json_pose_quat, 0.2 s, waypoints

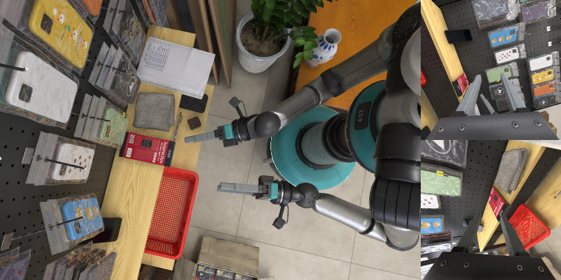R 473 118 106, 86 32 -40, -34 -22 -91, 45. L 358 236 192, 99 12 9, -7 -18 98, 45. Camera 391 213 1002, 3 -12 -99, -98 -22 -1
{"right": {"position": [0.473, 0.118, 0.106], "rotation": [0.437, -0.708, 0.444, -0.332], "gripper": 0.045}, "left": {"position": [0.358, 0.236, 0.192], "rotation": [0.442, 0.488, 0.465, 0.592], "gripper": 0.045}}

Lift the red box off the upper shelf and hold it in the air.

{"right": {"position": [0.476, 0.132, 0.097], "rotation": [0.445, -0.690, 0.480, -0.308]}, "left": {"position": [0.346, 0.217, 0.186], "rotation": [0.448, 0.461, 0.506, 0.575]}}
